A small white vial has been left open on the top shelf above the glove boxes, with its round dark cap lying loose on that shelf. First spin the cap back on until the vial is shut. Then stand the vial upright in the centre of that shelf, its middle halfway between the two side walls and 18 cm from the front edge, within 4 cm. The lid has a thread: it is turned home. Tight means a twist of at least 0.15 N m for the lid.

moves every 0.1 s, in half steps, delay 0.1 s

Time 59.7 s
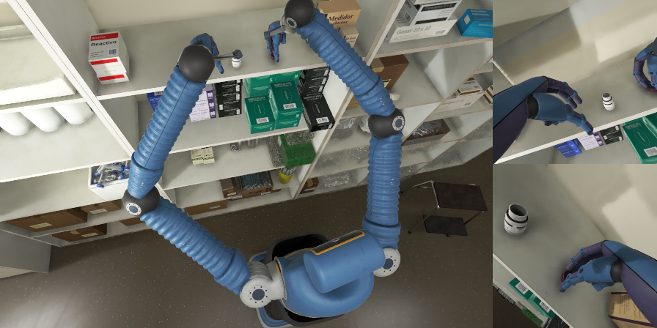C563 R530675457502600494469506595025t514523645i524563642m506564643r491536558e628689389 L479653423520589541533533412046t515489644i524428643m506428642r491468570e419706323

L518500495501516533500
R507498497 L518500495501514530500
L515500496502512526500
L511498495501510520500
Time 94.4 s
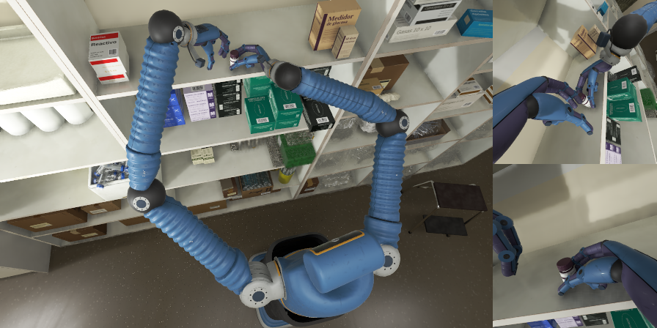C563 R492675448412543519515488598034t515516644i524565643m507564643r491531570e647709402 L475655424513596524439527425046t514489644i524428643m506428642r491469570e420700316

Rt501519501i499491497m499493496r500500496 L462490429512470486500
Rt501519500i499490497m500492497r500500496 L468490438511474488500
Ri498489497m500491497r500501496 L476492451510480490500
Rt500516500m500490497r500501496 L484494464507486493500
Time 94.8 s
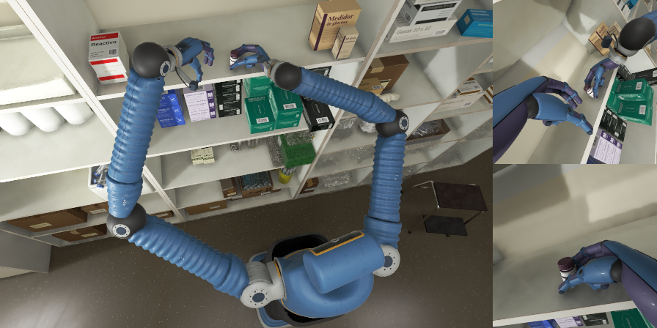C563 R492676448412543519515488598030t515520645i524565642m506565642r491532566e647709402 L466653411516592536459539418046t514489644i524428643m506428642r491469570e409705301

Ri498488496m500490496r500501497 L493496478504490498500
Rr500501497 L500496490501496498500
hold
Rr500501497
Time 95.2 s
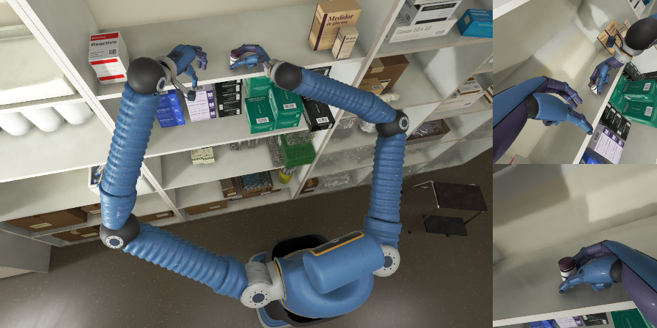C563 R492676448412543519515488598030t515521645i524565642m506565642r491534561e647709402 L464653408516590539465543417046t514489644i524428643m506428642r491469570e407707298

hold
Rr500501498
hold
hold
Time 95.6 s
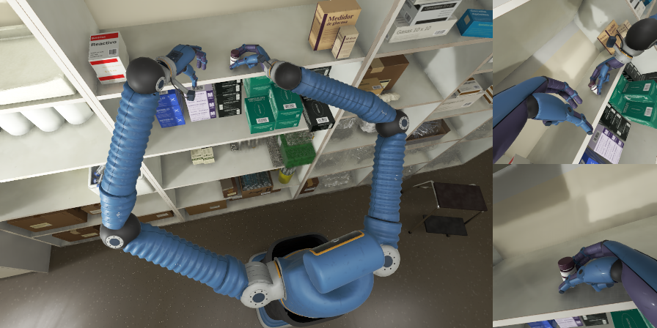C563 R492676448412543519515488598030t515520645i524565642m506565642r491535558e647709402 L464653408516590539465543417046t514489644i524428643m506428642r491469570e407707298

hold
L507494497
hold
hold
hold
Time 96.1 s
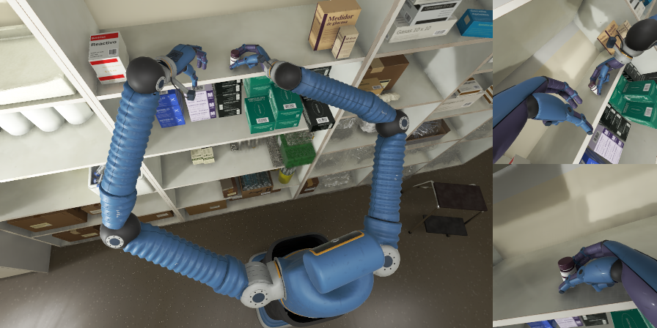C563 R492676448412543519515488598030t515520645i524565642m506565642r491535558e647709402 L464653408516590539465543417046t514489644i524428643m506428642r491469570e407706298

R501486506500506500500
R499476519500512500500
R495474531501522498500 L504496498
R493482544501530498500
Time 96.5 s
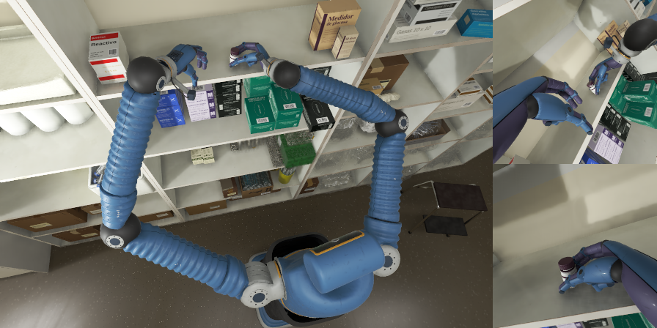C563 R492673451413544524521488597030t514521645i524565642m506565642r491535558e642706401 L464653408516591539465543417046t514489644i524428643m506428642r491469570e407706298

R490490549501532498500
R489494554501532498500
R491494555501532498500
R491496555501532498500
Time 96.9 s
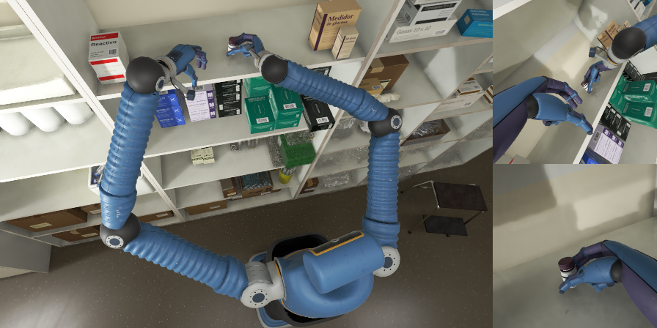C563 R489672463422545543542487590030t514521645i524565642m506565642r491535558e631701398 L464653408516590539465543417046t514489644i524428643m506428642r491469570e407706299

R493498549500530500500
R492500539500524500500
R495504531501518498500
R498506523501514498500
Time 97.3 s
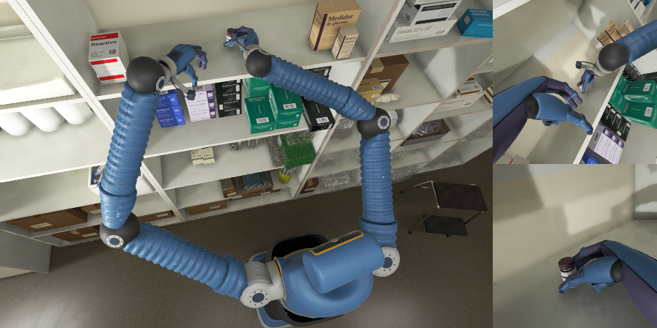C563 R487673474432546557558487580030t514521645i524565642m506565642r491535558e620699395 L464653408516590539465543417046t514489644i524428643m506428642r491469570e407706299

R501506516
R503506507 L507496497
R506504502 Le498500496
hold
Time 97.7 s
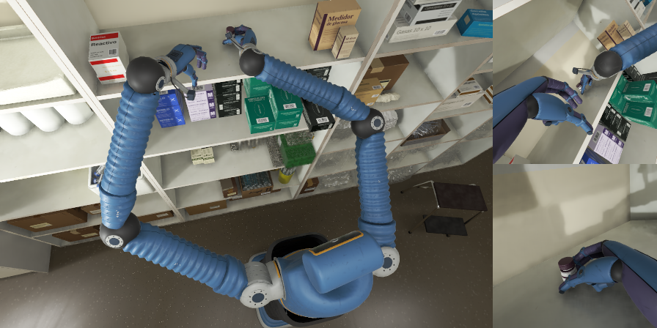C563 R486675478435546560562486578030t514521645i524565642m506565642r491535558e618699395 L464653408516590539465543417046t514489644i524428643m506428642r491469570e408706298

hold
hold
R502496497
hold
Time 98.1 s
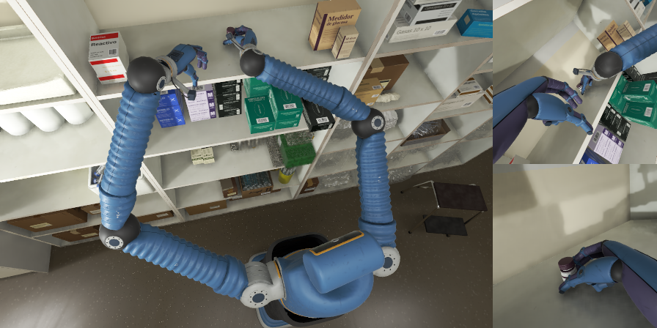C563 R487675478435546560562486578030t514521645i524565642m506565642r491535558e618699396 L464653408516590539465543417046t514489644i524428643m506428642r491469570e407705298

R504498498
R504502498
R504504498
R505504496t502515500r500501500
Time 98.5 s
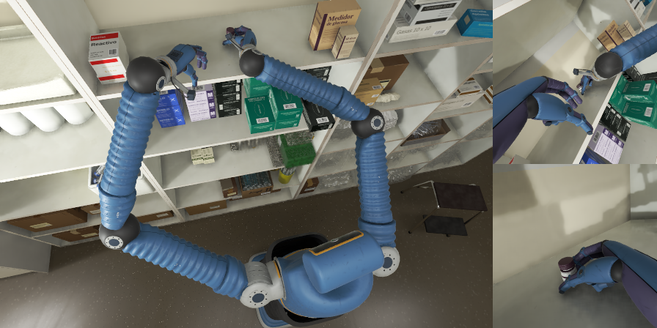C563 R486676478435546560562486578030t514521645i524565642m506565642r491535558e618700396 L464653408516590539465543417046t514489644i524428643m506428642r491469570e407705298

R504496498
hold
hold
R505496496
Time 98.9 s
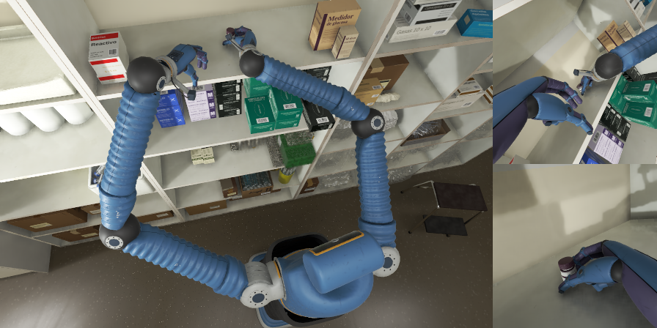C563 R486676478435546560562486578030t515521645i524565642m507565642r491536558e618700396 L464653408516590539465543417046t514489644i524428643m506428642r491469570e407705298

hold
hold
Rt500512500i499491498m500493498
Rt500504500i500496499m500497499
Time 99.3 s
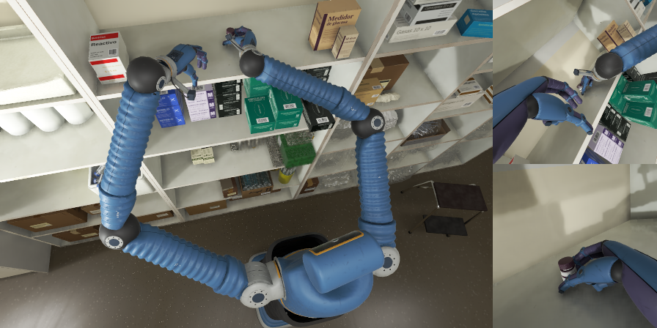C563 R486676478435546560562486578030t515520645i524565642m507565642r491536558e618700396 L464653408516590539465543417046t514489644i524428643m506428642r491469570e407705298

Rt500499500i500500499m500500499
Ri500501500m500500499
Rm500501500
Rt501500500i500501500
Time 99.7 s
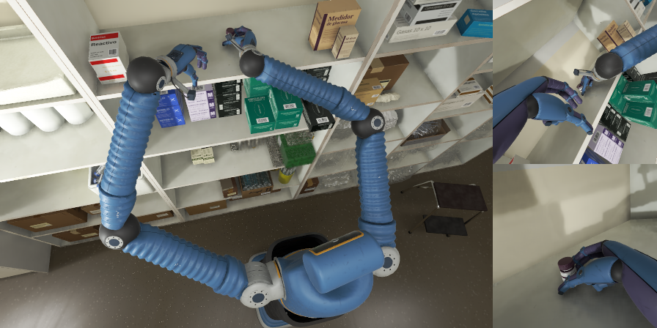C563 R486676478435546560562486578034t515518645i524567643m507567642r491536558e618700396 L464653408516590539465543417046t514489644i524428643m506428642r491469570e407705298

Rt500498500i499502499m500502500
Rt500494499i499505499m500506499r500498503
Rt499493499m500505499r500497507
Rt500496499i500502500m500502500r500496508
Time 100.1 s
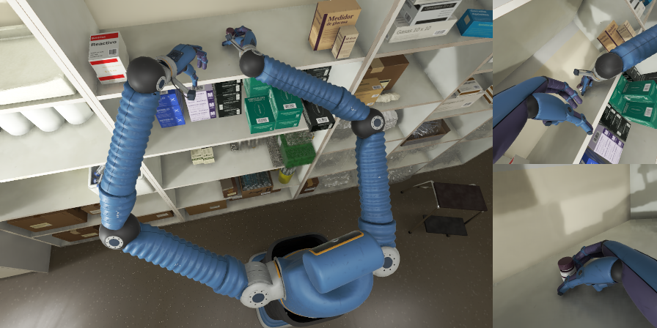C563 R486676478435546560562486578042t515514645i523571642m507571642r491534560e618700396 L464653408516590539465543417046t514489644i524428643m506428642r491469570e407705298

Rr500499507
Rr500499505
hold
hold
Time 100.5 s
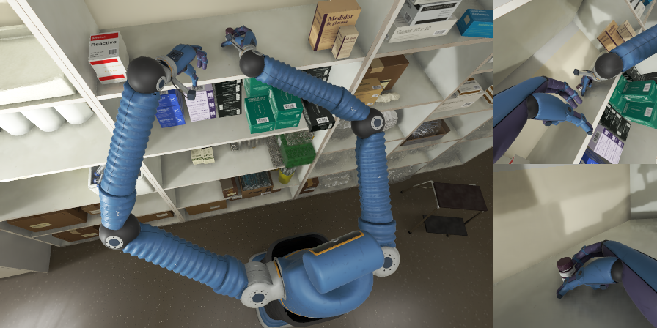C563 R486676478435546560562486578045t515512644i523572642m507572642r491532569e618700396 L464653408516590539465543417046t514489644i524428643m506428642r491469570e407705298

Rr500500501
hold
R507496497
hold
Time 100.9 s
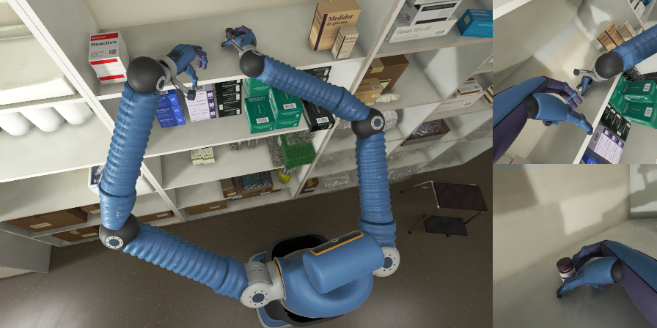C563 R486676478435546560562486578045t515512644i523572642m507572642r491531570e618700396 L464653408516590539465543417046t514489644i524428643m506428642r491469570e407705298

hold
hold
R512492489t500496500i500503500m500503500
R521488481
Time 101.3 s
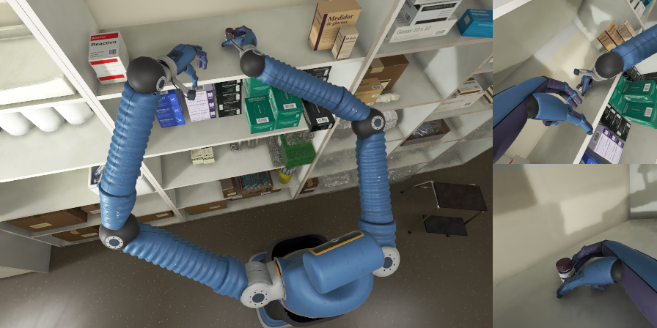C563 R487676478435546560562486578046t515511644i523572642m507572642r491531570e619699396 L464653408516590539465543417046t514489644i524428643m506428642r491469570e407705298

R533482467
R541478455
R546468442496500499500
R541460431493500500500
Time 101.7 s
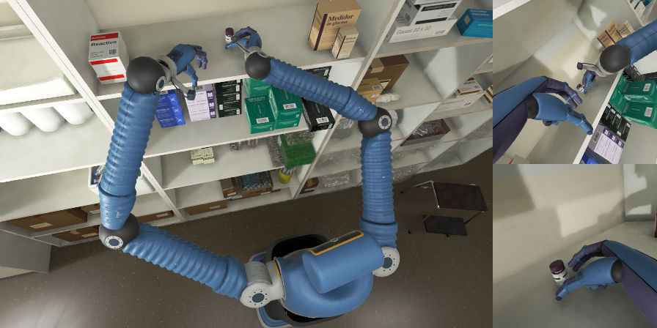C563 R493672471435546560562486577052t515508644i524575642m507575642r491531570e627696394 L464653408516590539465543417046t514489644i524428643m506428642r491469570e407705298

R536454425490498500500
R531454421488498499500
R530452423490500498500
R528452425490500498500
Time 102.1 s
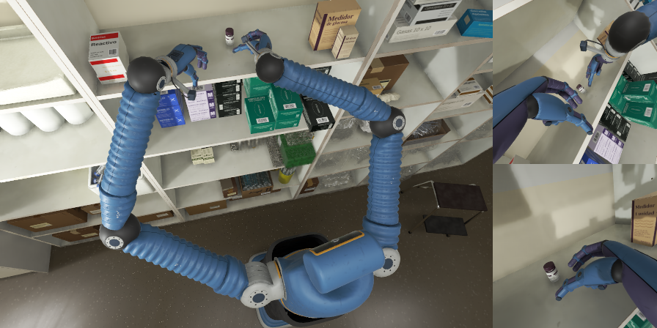C563 R500664455434550556561492579052t515508644i523575642m507575642r491531570e632690390 L464653408516590539465543417046t514489644i524428643m506428642r491469570e407706298

R525456432491498499500
R523464443493498500500
R520472458493500500500
R516480470
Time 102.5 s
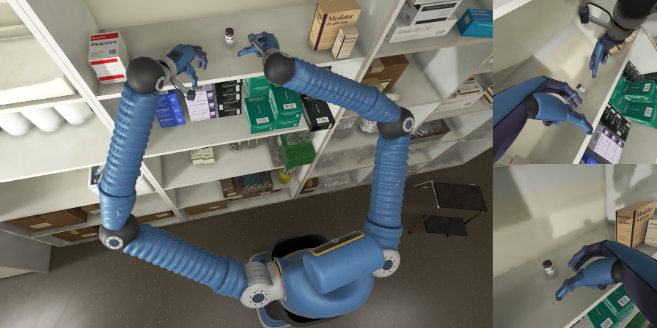C563 R505656441434554553561496579052t515508644i523575642m507575642r491531570e635685386 L464653408516590539465543417046t514489644i524428643m506428642r491469570e407706298

R510488482
hold
hold
hold
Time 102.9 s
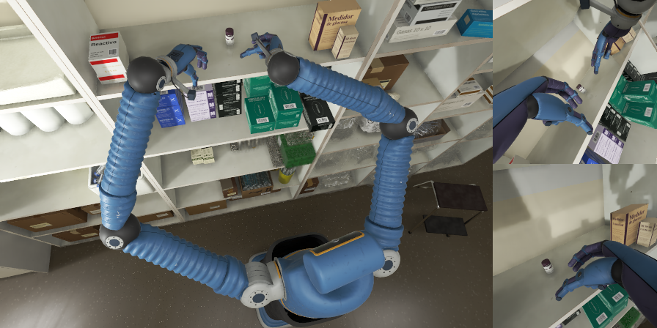C563 R506654439435555552561497579052t515508644i523575642m507575642r491531570e635684385 L464653408516590539465543417046t514489644i524428643m506428642r491469570e407706298

hold
hold
hold
hold
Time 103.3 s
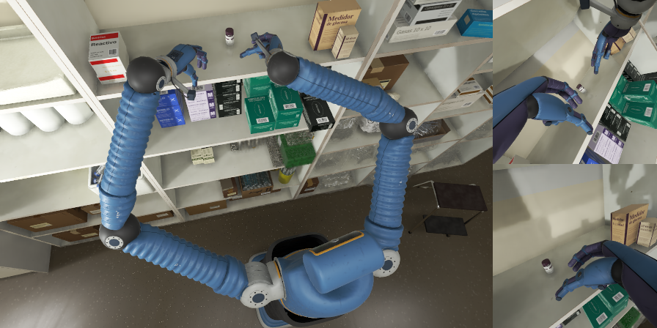C563 R506654439435555552561497579052t515508644i523575642m507575642r491531570e635684385 L464653408516590539465543417046t514489644i524428643m506428642r491469570e407706298

hold
hold
hold
hold
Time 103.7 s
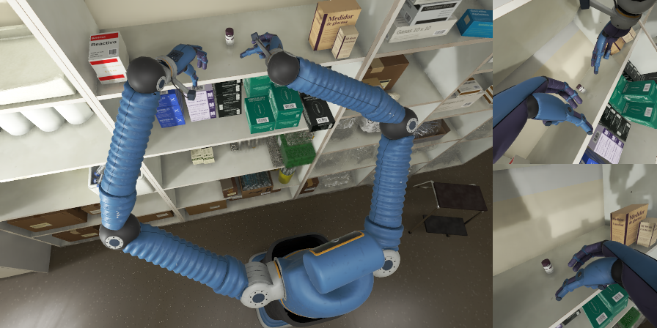C563 R506654439435555552561497579052t515508644i523575642m507575642r491531570e635684385 L464653408516590539465543417046t514489644i524428643m506428642r491469570e407706298

done
